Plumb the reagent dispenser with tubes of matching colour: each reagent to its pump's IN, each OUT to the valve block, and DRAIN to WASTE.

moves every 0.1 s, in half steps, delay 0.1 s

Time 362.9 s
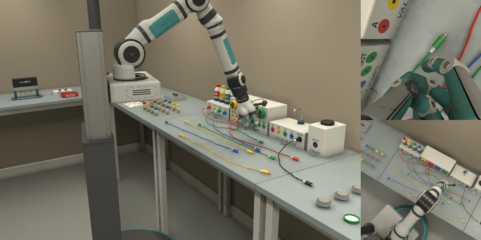C516 R581628662535593506406535501022t500531590i516495646m497489625r508487609l484495647e511480642

R499498514490538503500
R502502515488546503500
R503506512486554499500
R502512508485556495500
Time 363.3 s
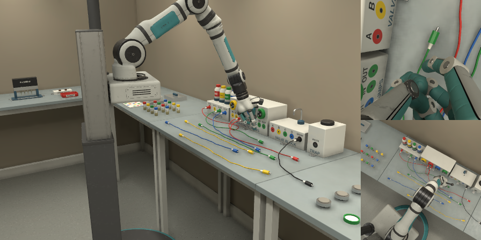C516 R581629665532594486411535529022t500531591i516495646m497489625r508487608l484495647e511484650

R503512505485556490500
R503514501485558486500
R504516500484556484500
R505518497484552481500m490493483
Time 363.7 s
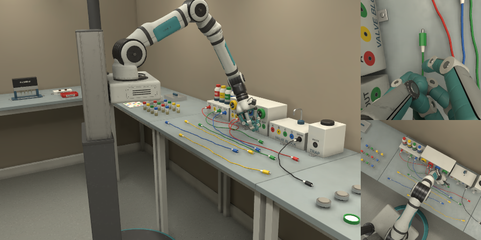C516 R582632665529588462433547557022t500531590i516495646m497489625r508487609l484495647e512494659

R506516494485548479500
R503514493487540478500
R503512493490532480500
R501508495494524485500
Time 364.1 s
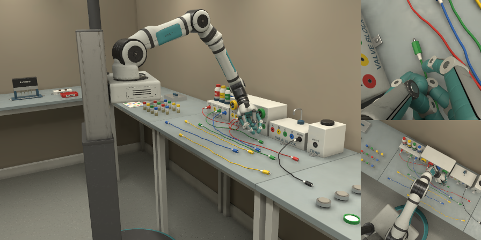C516 R584635664528579445460561568022t500531591i516495646m497489625r508487608l484495647e514504664

R501504497495516491500
hold
R499498498499502498500
hold
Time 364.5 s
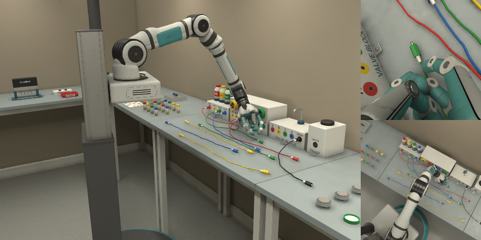C516 R584635663527576441468565569022t500531590i516495646m497489625r508487608l484495647e514507666

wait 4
R501500497
hold
hold
hold
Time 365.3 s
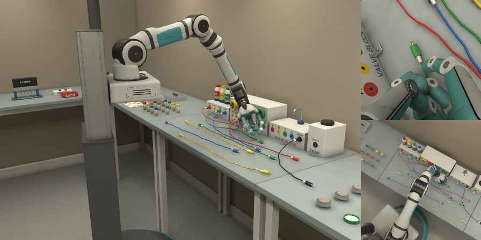C516 R584636663527576441468565569022t500531590i516495646m497489625r508487608l484495647e514507666

R503504489t500497508m494497493r503498493
R507510480
R511518472m494497494r503498493
R511520472m494497493r503498493
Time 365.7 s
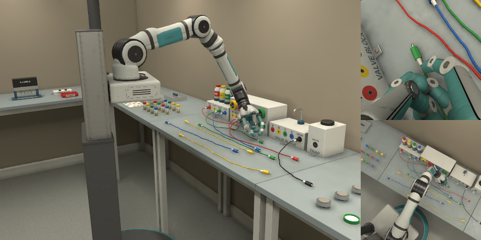C516 R586638660527576441468565569021t500531590i516495646m497490627r508488609l484495647e516509664

R507522480t500497509m494497494
R501518490r503498493
R500508496t500497509
Rt500497509r503498493
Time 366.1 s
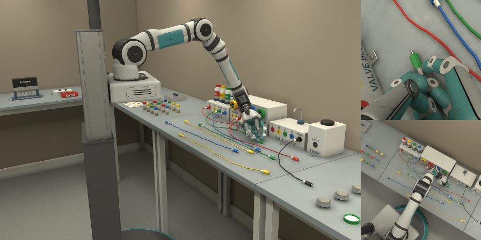C516 R587642657527576441468565569021t500531592i516495646m497490627r508487609l484495647e517512663

hold
Rr503498493
Rt500497507i497501500m494497494r503498493l504501500
hold
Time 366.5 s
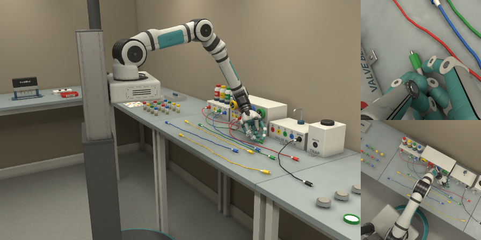C516 R587642657527576441468565569021t500531591i515495646m497491628r507488610l485495647e517512663

Ri497501500
Ri497501500l503501500
Rt500497508i497501500l503501500
Ri497501500l503501500
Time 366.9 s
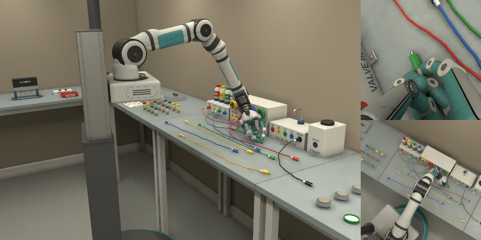C516 R587642657527576441468565569021t500531591i512496647m496490628r507487610l489496647e517512663

Rt500497509i497501500l503501500
Ri497501499l503501499
Ri497501499l503501499
Ri497502499l505502498
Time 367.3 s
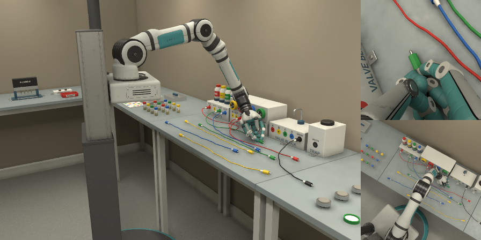C516 R587642657527576441468565569021t500531591i510497647m496491628r507487610l491497647e517512663

Rt500497507r503498493
Rl506502497
Rt500497507l506502497
Ri496500499l506501496
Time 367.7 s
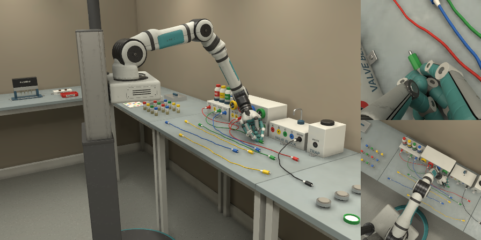C516 R587642657527576441468565569021t500530591i510498647m496491628r507487610l492498647e517512663

hold
R499498498
R499496498
R499492498
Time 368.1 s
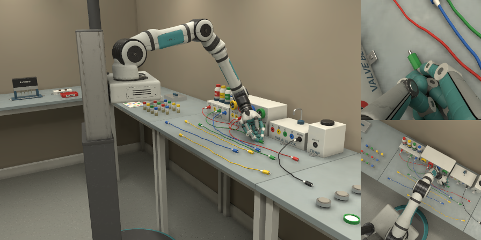C516 R587642658527576441468565569021t500530592i510497648m496490628r507487610l493498646e517512663

R498488497
R498484497t500498509i496501498l498499502
R501478497t500497507
R499474498i499500499
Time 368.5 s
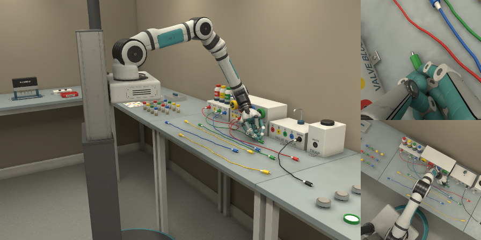C516 R587638657527576441468564569021t500530591i507498647m496491628r507487610l492498647e517509663

R499474498
R499474498i501500500l501500499
Rt500498508
hold
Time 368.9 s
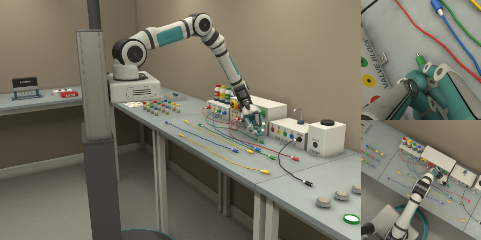C516 R587634657527576441468564569020t500530591i507498646m496491628r507487610l492497647e516506662

R499498498t500498509
hold
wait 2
Rt500497507i503499501l496499501
Rt500497506
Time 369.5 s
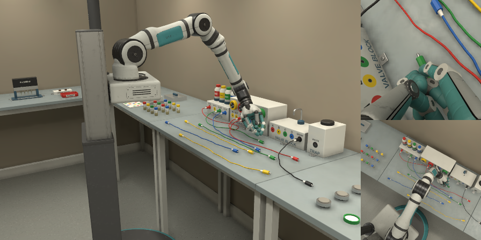C516 R587634657527576441468565569021t500531592i508498647m496491628r507487610l492497647e516506662

Ri503499500
Rt500497507i503499500l497499500
Ri503499500l497499500
Rt500498508i503499500l497499500
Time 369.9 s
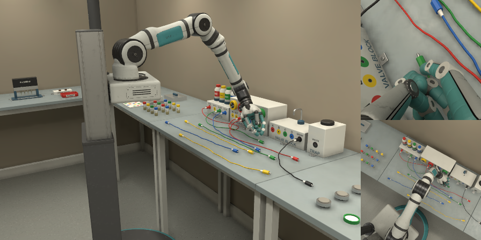C516 R587634657527576441468565569020t500530591i511497647m496491628r507487610l488496647e516506662

Rt500498508i503499500l497499500
Rt500498508i503499500l497499500
hold
hold
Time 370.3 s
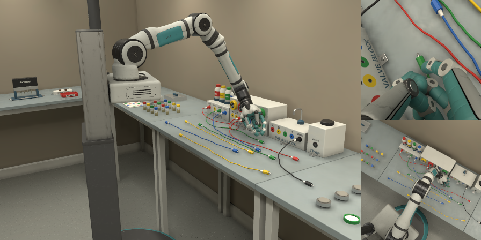C516 R587634657527576441468565569021t500531592i514496647m496491628r507487610l485495647e516506662

Rt500497507
Rt500497507
R497498499
R492500510t500497507
R487502522
R486504527t500497508
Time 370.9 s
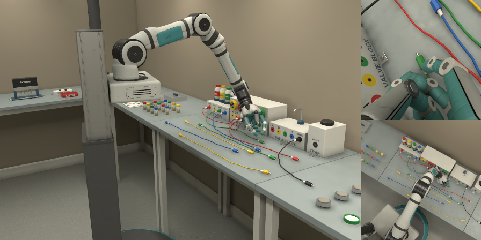C516 R586635659527576441468565569020t500530592i515495647m496491628r507487610l484495647e515506664

R488504523
R493502511
R497500502t500498508
Rt500497507
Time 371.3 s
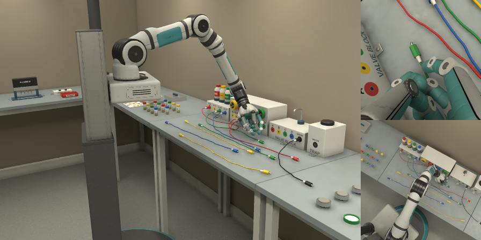C516 R584636663527576441468565569020t500531592i515495647m496491628r507487611l484495647e514507666

hold
R500500496
R503504489502498499500
R507510480502496499500
R511518472500496500500t500498508
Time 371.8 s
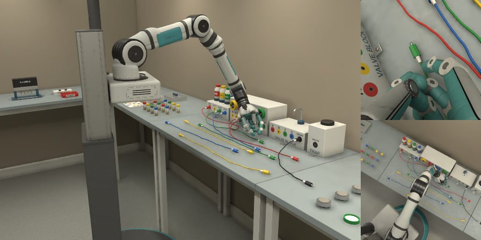C516 R584637662528577442468564569020t500530591i515495647m496491628r507487610l484495647e515507665

R511522472500496500500
R509520480t500498509
R503516489t500498508
R500510496
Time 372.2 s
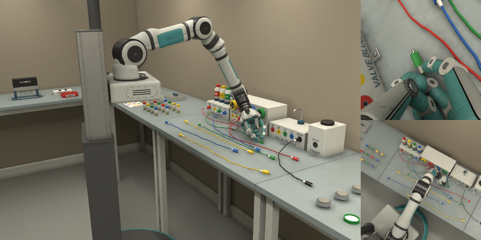C516 R587642658529577443466564569021t500531592i515495647m496491628r507487611l484495647e517511663

Rt500497507
Rt500497506r504498494
hold
Ri496501500r503498494l504501500
Rt500497507r503498493
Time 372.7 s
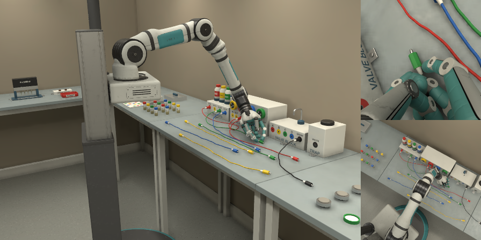C516 R587642658529577443466564569020t500530592i515495647m496491628r507487611l484495647e517511663

Rt500497508
Rt500498508i496501500l504501500
Ri496501500l504501500
hold
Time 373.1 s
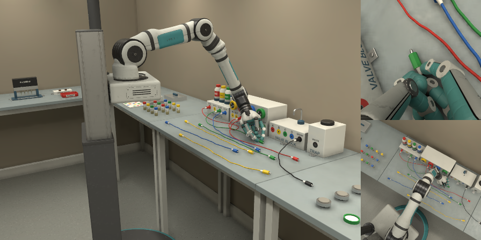C516 R587642658529577443466564569021t500531593i510496647m496491628r507487611l489496648e517511663

Ri497501499l504501499
Rt500497506i496502499l505502498
Rm495496494l506503497
Ri495503498l507503496
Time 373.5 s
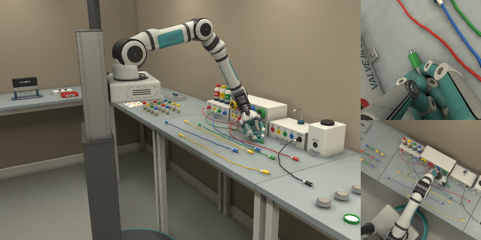C516 R587642658529577443466564569020t500531592i509497648m496491629r507488611l491497648e517511663

Ri494503496l507503496
Ri495503497l507502496
Rt500497508l507501496
Ri495503497
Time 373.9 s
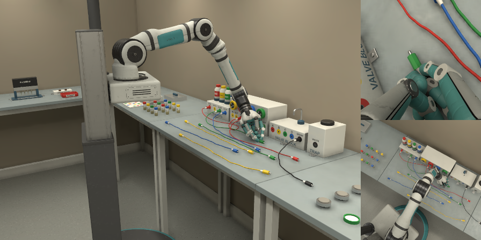C516 R587642658529577442466564569020t500530592i509497648m496491629r507487611l492498647e517511663

R499498498t500498508l508500496
Ri494502497l508499496
R498496497t500497506l508498496
R498492497
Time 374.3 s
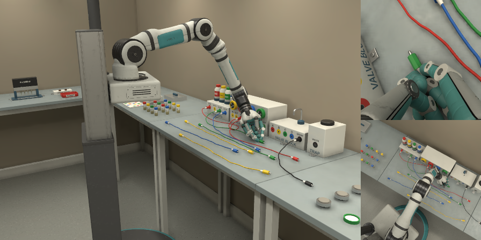C516 R587642658529577443466564569020t500530592i510498648m496491629r507487611l493498646e517511663

R499488498
R499484498
R499478498l498501501
R499474498t500498508
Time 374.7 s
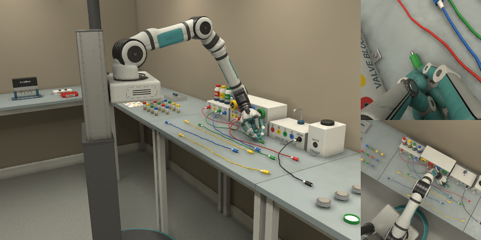C516 R587639658529577443466564569020t500530591i506499646m496490629r507487611l493497646e516508663

R499474498t500498508
R498476497
R499484498
Rt500498507
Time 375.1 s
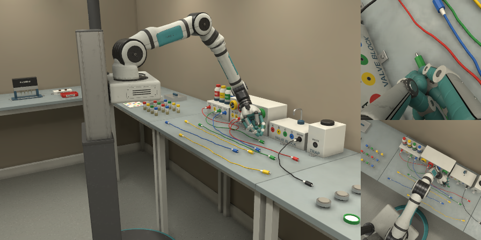C516 R587634658529577443466564569020t500530592i505499646m496491629r507487611l491498647e516505662

Rt500497506
Rr504498493
Ri503498500l497498500
Ri503498501
Rl497498500
Rt500498507i503499500l497499500
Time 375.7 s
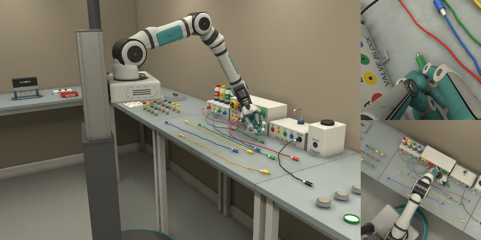C516 R587634658529577443466564569020t500530591i507498646m496491629r507487611l489496647e516505662

Rt500498508i503499500l496499500
Rt500498508i503499500
Ri503499500l497499500
Ri503499500
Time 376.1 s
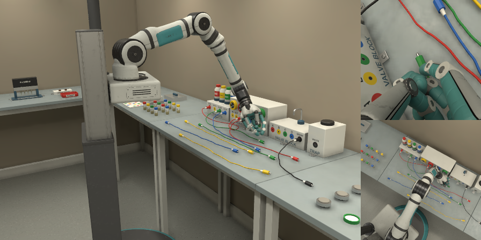C516 R587634658529577443466564569020t500530593i510497646m496491629r507487611l486495647e516505662

Rt500497506i504499500
Rt500497506
Ri503499501
hold
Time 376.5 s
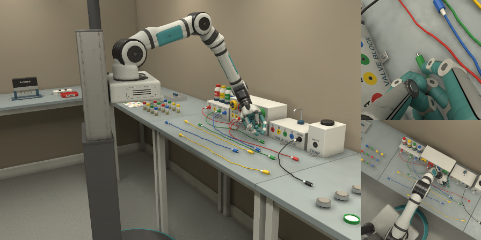C516 R587634658529577443466564569020t500530592i515495647m496491629r507487611l485495647e516505662

Rt500498507
R497498499
R493500509t500498508
R488502519
R486504523
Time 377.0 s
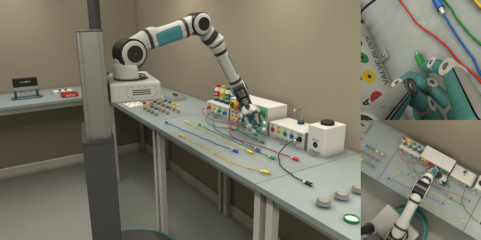C516 R586635660529577443466564569021t500530593i515495647m496491629r507487611l485495647e515505664

R486504520
R493502511t500497506
Rt500497506r504498493
hold
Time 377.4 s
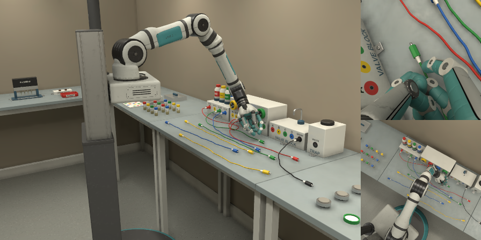C516 R584636663529577443466564569020t500530591i515495647m496491629r507487611l485495647e514506665

R498498497
R498498497t500498505m496499497r503499497
R503504489500498500500t500498506
R509512480500496500500t500498507
R514518473500496500500t500498507
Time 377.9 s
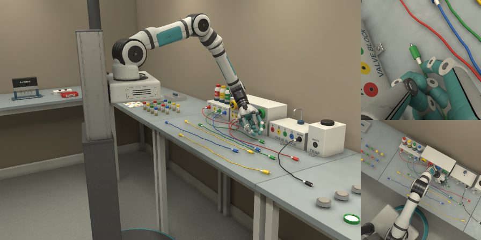C516 R585637661530576443465564568020t500530593i515495647m496491630r507487612l485495647e515507664

R514522473500496500500t500498508
R508522482t500498507
R504516491t500498504m496498497
R501508497t500498502m497498497r503499496
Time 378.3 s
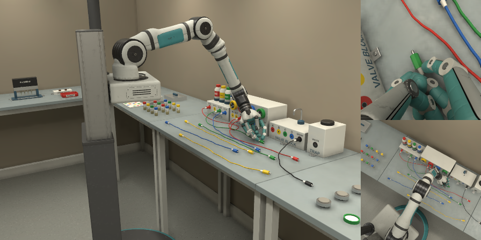C516 R587642657530576443464564567019t500530592i515495647m496492631r507487612l485495647e517511663

hold
R499498498t500498504
Rt500498505
Rt500498506i498500500l502501500
Rt500498507
Rt500499507
Ri498501500l502501500
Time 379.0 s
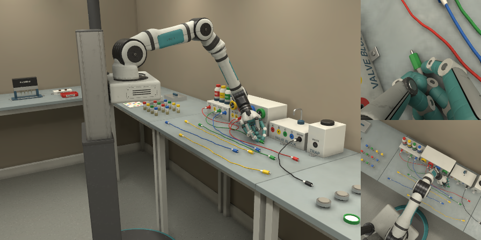C516 R587642657531576443464564567019t500530593i513495647m496492631r507487612l486496647e517511663

Rt500499507i498501500
Rt500498503l502500500
Rt500498502i498501500r503499496l502500500
hold
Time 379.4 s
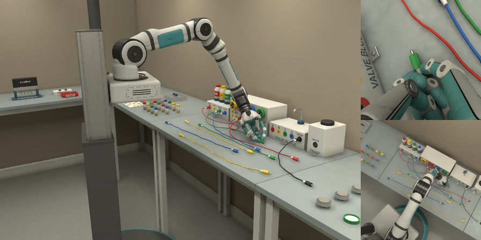C516 R587642657531576443464564567019t500530592i511496647m496492631r507488613l488496647e517511663

Rt500498504i498501500l502501500
Rt500498505
Rt500498506i498500500l502501500
Rt500498507i498500500
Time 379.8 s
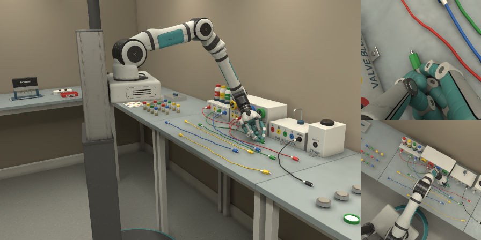C516 R587642657531576443464564567019t500529592i510497647m496492631r507487612l489497647e517511663

Rt500499507
Rl502500500
Rt500499506i497501499
Rt500498503
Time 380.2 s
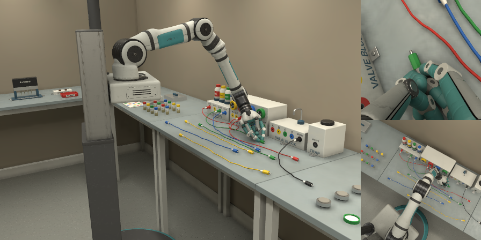C516 R587642657531576443464564567019t500530593i509497648m496492631r507488613l490497648e517511663

Rt500498502i496501498l504501498
hold
Rt500498504
hold
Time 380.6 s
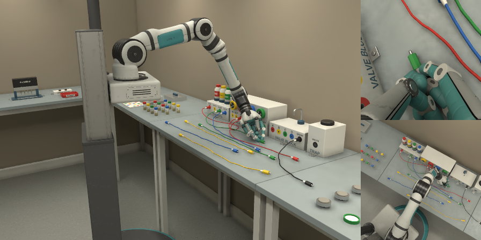C516 R587642657531576443464564567019t500529592i509497647m496492631r507488613l490497648e517511663

hold
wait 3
R499496498
R499494498
R499492498
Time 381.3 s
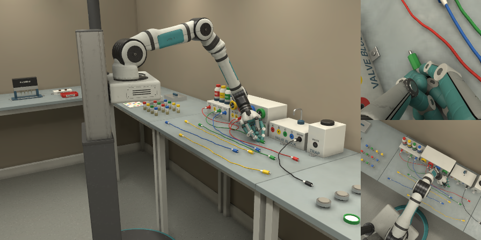C516 R587642657531576443464564567018t500529591i509497647m496492631r507488613l490497648e517511663

R498488497
R498484497
R499478498
R499474498
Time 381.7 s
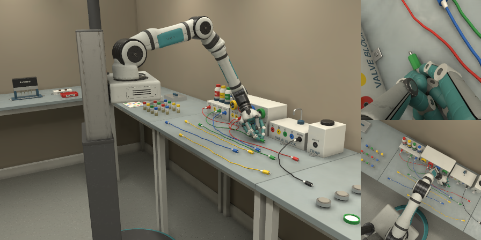C516 R587639657531576443464564567019t500529592i509497647m496492631r507487612l490497648e516508663

R499474498
R498476497
R499484498
hold
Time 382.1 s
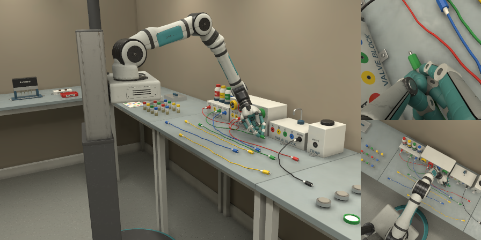C516 R587634657531577443464564567018t500529592i509497647m496492631r507488613l490497648e516504662

hold
hold
R498490497505494504500
R495480496509484511500
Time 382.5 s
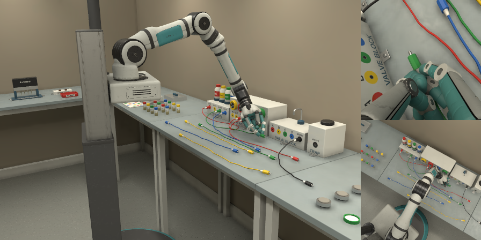C516 R587633657531578446460562568018t500529592i509497647m496492631r507488613l490497648e515503661

R486474497515472517500
R474476499518464522500
R464480503519458524500t500499506i499500499
R456486505520452523500t500499507
